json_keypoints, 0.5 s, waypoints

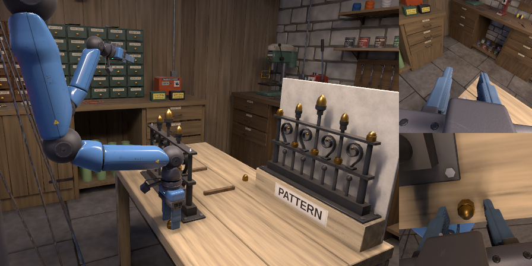R 433 -226 25, 0 0 -100, 8 -100 0, 54. L 493 496 525, 79 54 -29, 57 -82 0, 40. Base. Camera 76 -1082 573, 45 85 -25, 89 -46 3
{"right": {"points": [433.6, -226.0, 145.3, 430.5, -189.1, 25.2, 436.4, -263.2, 25.3]}, "left": {"points": [398.3, 430.6, 559.4, 510.0, 471.1, 524.8, 475.9, 520.6, 524.8]}, "base": [0.0, 0.0, 0.000]}

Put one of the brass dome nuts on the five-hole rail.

{"right": {"points": [432.7, -225.9, 136.7, 431.5, -209.0, 16.6, 434.2, -243.3, 16.7]}, "left": {"points": [398.2, 430.6, 559.4, 509.9, 471.0, 524.8, 475.7, 520.6, 524.8]}, "base": [-0.1, 0.0, 0.000]}
